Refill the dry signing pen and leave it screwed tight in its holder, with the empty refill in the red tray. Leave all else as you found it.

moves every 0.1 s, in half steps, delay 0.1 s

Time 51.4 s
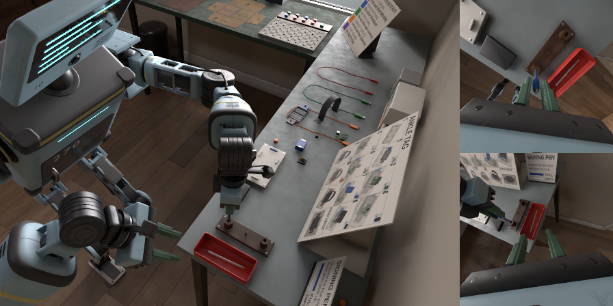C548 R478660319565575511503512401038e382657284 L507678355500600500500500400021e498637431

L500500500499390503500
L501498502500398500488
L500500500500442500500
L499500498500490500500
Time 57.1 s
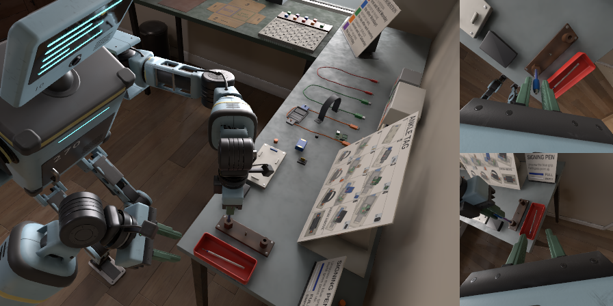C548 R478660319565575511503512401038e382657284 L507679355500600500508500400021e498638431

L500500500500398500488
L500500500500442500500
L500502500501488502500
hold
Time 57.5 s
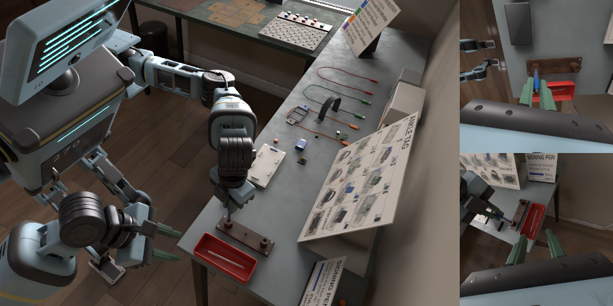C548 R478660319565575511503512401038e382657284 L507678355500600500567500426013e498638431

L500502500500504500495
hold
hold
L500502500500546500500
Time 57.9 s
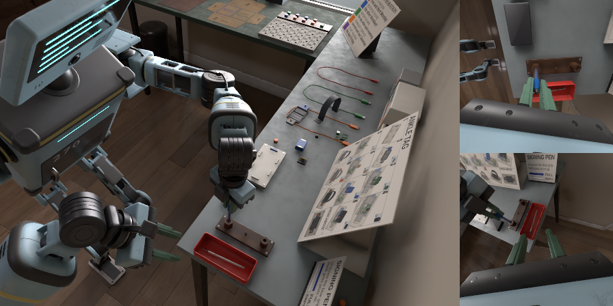C548 R478660319565575511503512401038e382657284 L507678355500600500567500426013e498638431

L500502500500592500500e501492502
L500502500500608500500
L500502500499610498500
L500502500499610498500
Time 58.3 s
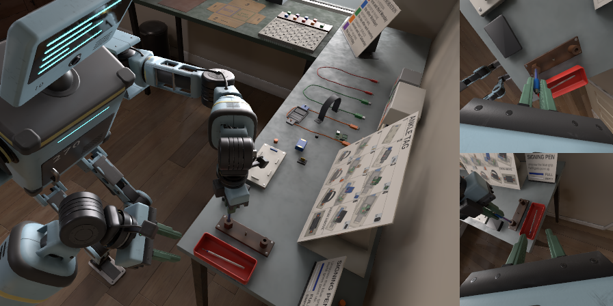C548 R477660319565575511503512401038e382657284 L507678355500600500529500404013e498637431

L500502500502610499500
L502502499501610497500e499494498
L502502499499610498500
L500502500499610498500
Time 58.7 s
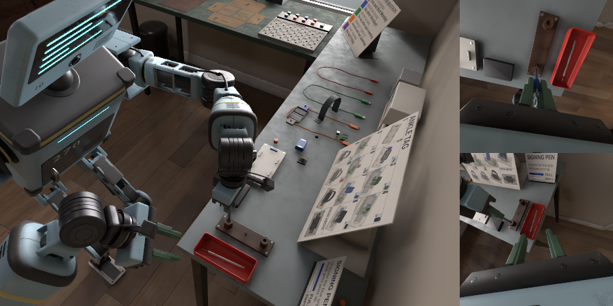C548 R478660319565575511503512401038e382657284 L507679355500600500441500419013e498638431

L500502500499610498500
L502502499501610497500e500494500
L502502499501610497500
L500502500500608500500
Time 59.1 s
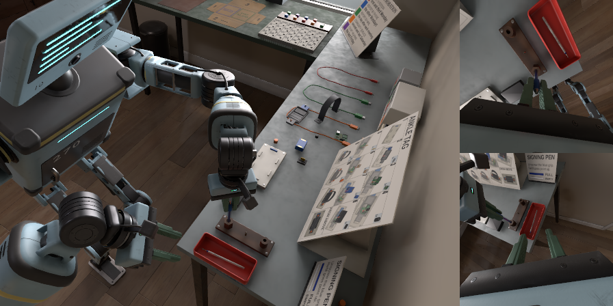C548 R478660319565575511503512401038e382657284 L507679355500600500401500490013e498637431

L500502500500610500500
L502502499499610498500e500496500
L502502499499610498500
L502502499499610498500
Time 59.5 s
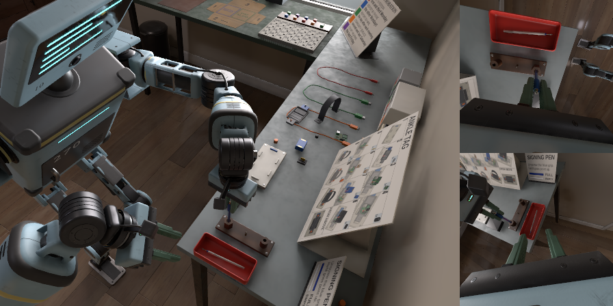C548 R478659319565575511503512401038e382657284 L507679355499600500425499566013e498637431

L500502500498610497500
L500502500498610497500e502496503
L502502499499608498500
L502502499499608498500
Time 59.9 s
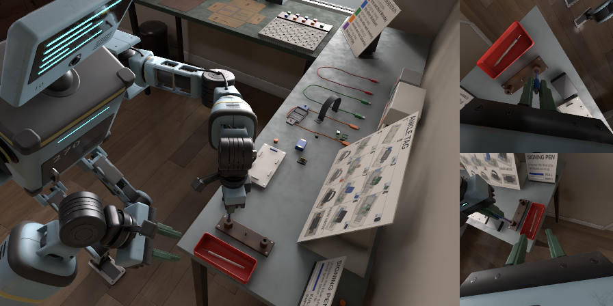C548 R478660319565575511503512401038e382657284 L507679356500600500498500600013e498637431

L500502500499610498500
L500502500499610498500e501496502
L500502500499596498510
L502502499500518500508
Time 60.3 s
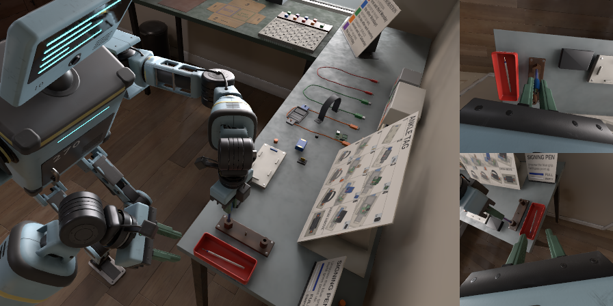C548 R478660319565575511503512401038e382657284 L507679355500600500564500577013e498637431

L502500499500434500500
L499498498500396500500e499498503
L497500499499390503500
L500500500499390503500
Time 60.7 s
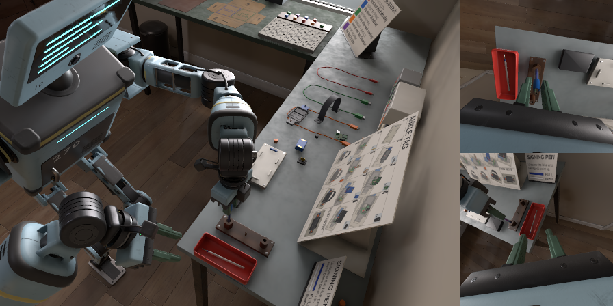C548 R478660319565575511503512401038e382657284 L507679355500600500551500586021e498637431

L501500502501390502500e500498500
L500498500500388500500
L500498500500388500500
L500502500501390502500e500500496
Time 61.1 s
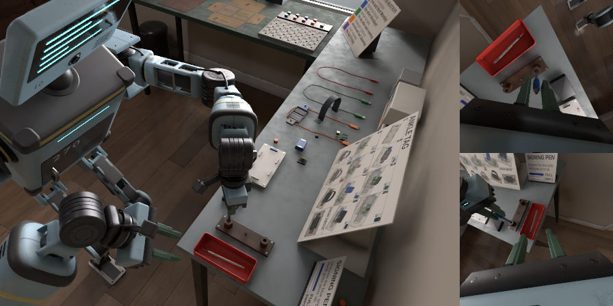C548 R478659319565575511503512401038e382656284 L507679355500600500481500598021e498637431

L500500500501390502500
L500500500501388502500
L500500500500388500500e500498500
L500500500500390500500
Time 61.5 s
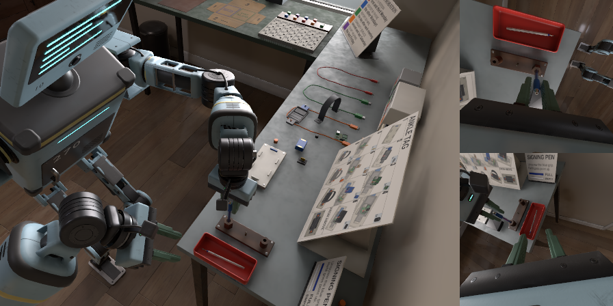C548 R478660319565575511503512401038e382657284 L507679355500600500409500542021e498638431

L500498500499390503500
L500502500499390503500
L500502500501390502500e499496503
L500500500500390500500
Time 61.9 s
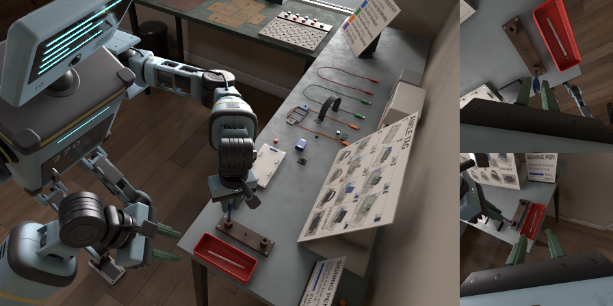C548 R478660319565575511503512401038e382657284 L507679355500600500408499461021e498638431

L500498500500388500500
L500502500501388502500
L500500500501390502500e499498503
L500500500500390500500
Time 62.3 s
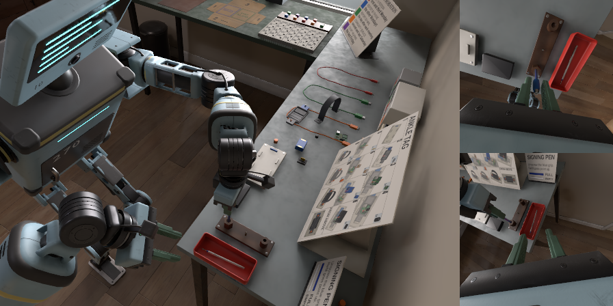C548 R478660319565575511503512401038e382657284 L507679355500600500458500409021e498638431

L500498500500388500500
L500500500499390503500
L500500500498390501500e502500503
L500500500500390500500
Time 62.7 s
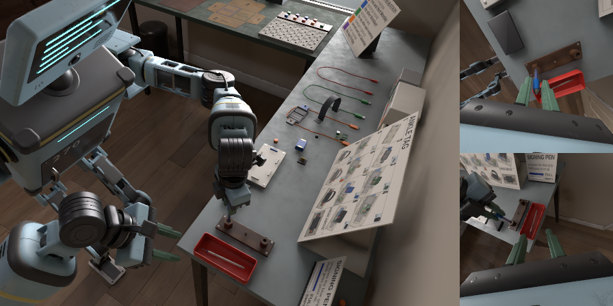C548 R478660319565575511503512401038e382657284 L507679355500600500548500412021e498638431

L500500500501398502488
L500500500501442502500
L500500500500488500500
hold
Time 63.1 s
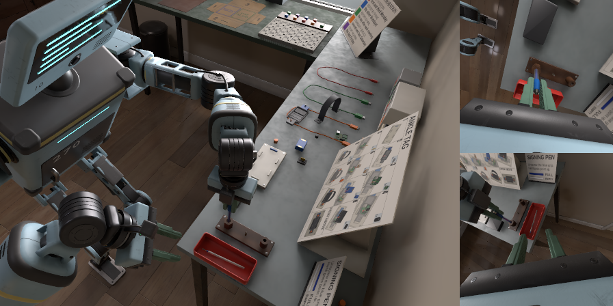C548 R478660319565575511503512401038e382657284 L507679355500600500592501461013e498639431

hold
L500500500500502500496
hold
hold
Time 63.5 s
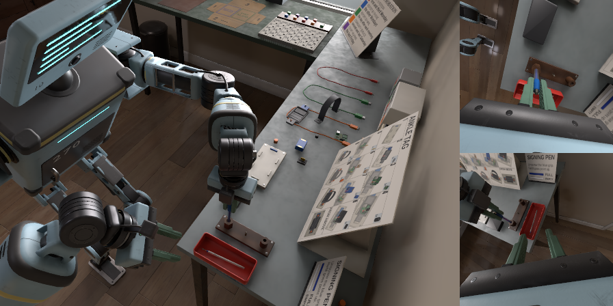C548 R478660319565575511503512401038e382657284 L507679355500600500591500459013e498639431

L500500500500546500500e500496500
L500500500499592498500
L500500500499608498500
L500500500500608500500e500494500
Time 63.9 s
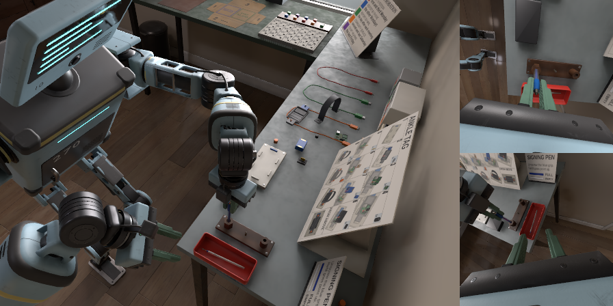C548 R478660319565575511503512401038e382657284 L507679355500600500572500431013e498638431

L500500500500608500500
L502500499499608498500
L500500500499610498500
L500500500499610498500e501496497
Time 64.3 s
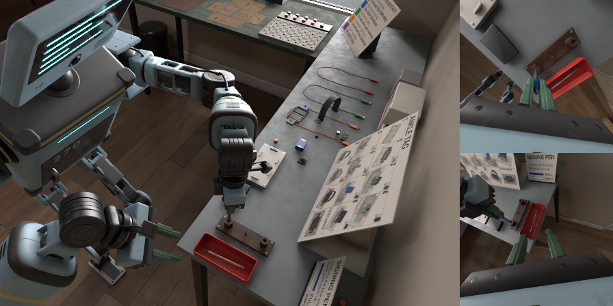C548 R478660319565575511503512401038e382657284 L507679355500600500500500400013e498638431

L500502500499608498500
L500502500501608497500
L500502500502610499500e498496501
L502502499500608500500
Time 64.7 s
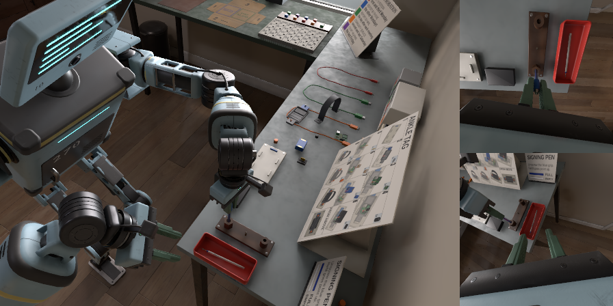C548 R478660319565575511503512401038e382657284 L507679355500600500426500432013e498638431

L502502499499608498500
L500502500499608498500
L500502500501610497500e500496500
L500502500501610497500
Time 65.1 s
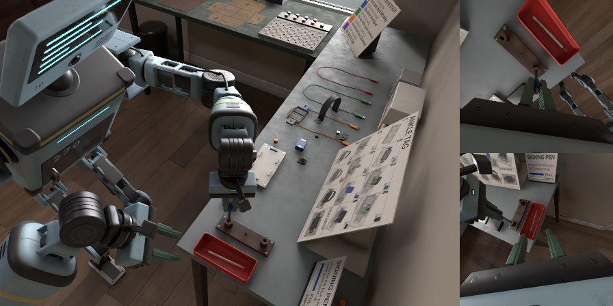C548 R478660319565575511503512401038e382657284 L507679355499600500400499508013e498638431

L500502500499608498500
L502502499499608498500
L502502499499610498500e501494497
L500502500499608498500
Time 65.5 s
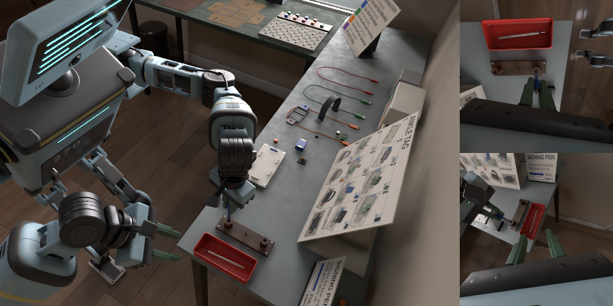C548 R478660319565575511503512401038e382657284 L507679355500600500438500578013e498638431

L500502500499598498500
L502502499500588500500
L502502499500582500500
L500502500499576498500e501494502
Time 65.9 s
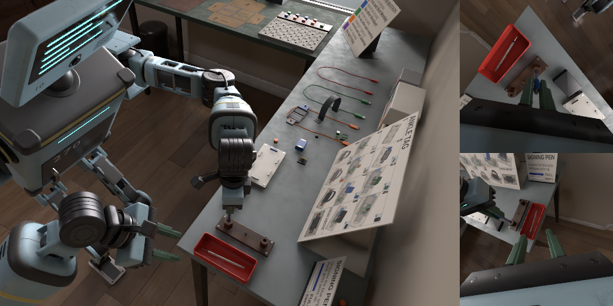C548 R478660319565575511503512401038e382657284 L507679355499600500507500600013e498638431

L500500500499548498500
hold
L500500500500504500500
hold
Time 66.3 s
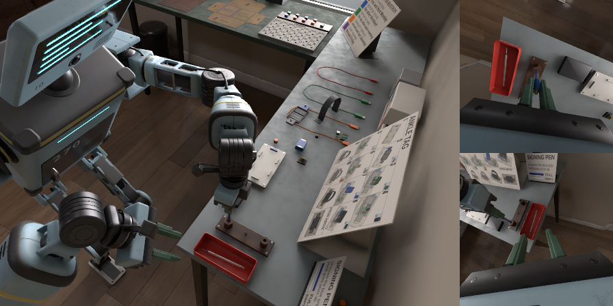C548 R478660319565575511503512401038e382657284 L507679355500600500542500591013e498637431

L500500500500500500521
L500500500500496500500
L500498500500494500521
L500482500500500500500
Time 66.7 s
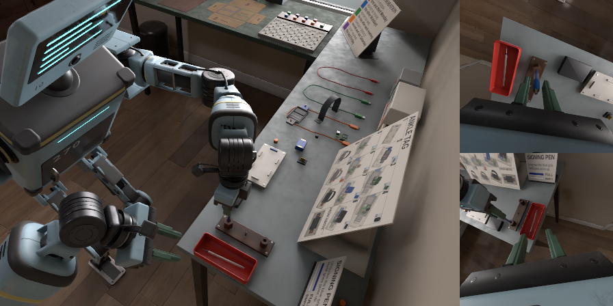C548 R478660319565575511503512401038e382657284 L507679355500600500541500591033e498637431

L500462500500506500511
L505438509495504499500
L512424521485500495503
L525442543470500492500
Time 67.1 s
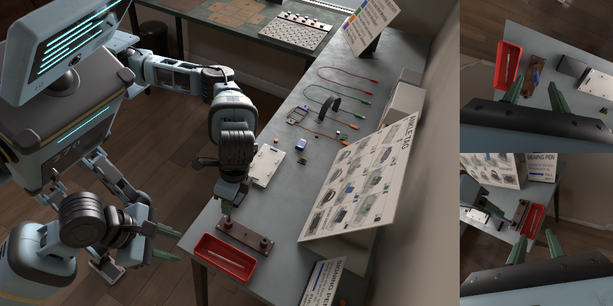C548 R478660319565575511503512401038e382657284 L507671356500600498542501591050e498633432

L536466563459500489503
L543482575453500486500e534528656
L541484576450500485503e518534658
L537486573451500487500e501540656
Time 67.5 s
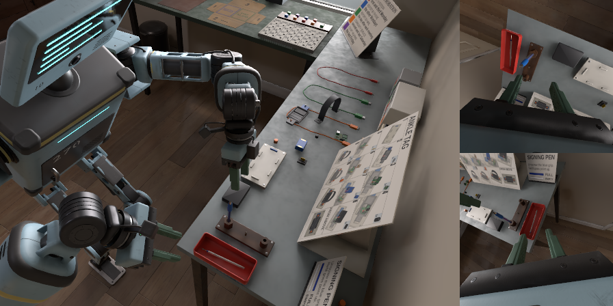C548 R478660319565575511503512401038e382657284 L514662368509595471543523587057e505635457

L535484570455500486500
L529488555465500488500
L521490536475500493500
L511496519487500498500
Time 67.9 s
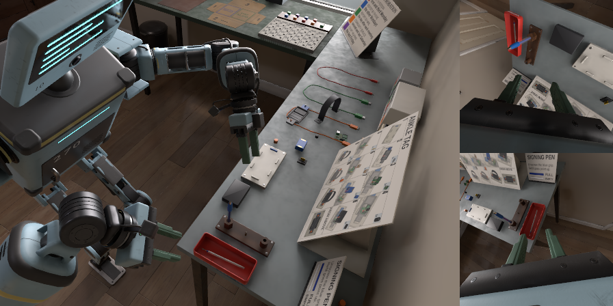C548 R478660320565575511503512401038e382657284 L522659383518579441547545576060e503643487

hold
L500500500500500500500
hold
hold
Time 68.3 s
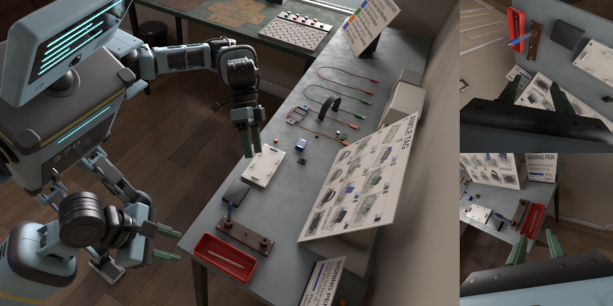C548 R478660319565575511503512401038e382657284 L523658385519575437547549573060e502644492

hold
hold
hold
hold
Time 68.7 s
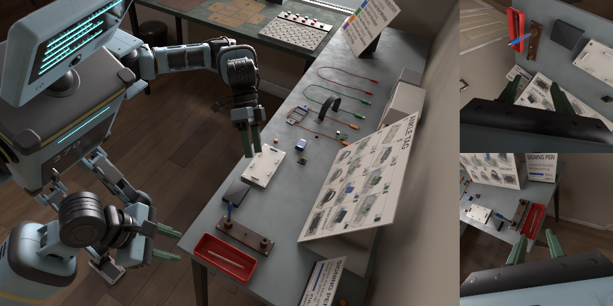C548 R478660319565575511503512401038e382657284 L523658385519575437547549573060e502644492

hold
hold
hold
hold
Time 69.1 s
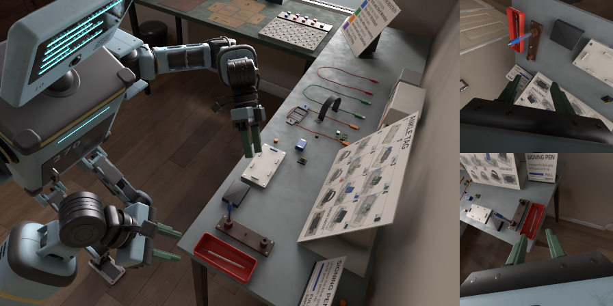C548 R478660319565575511503512401038e382657284 L523658385519575437547549573060e502644492

done
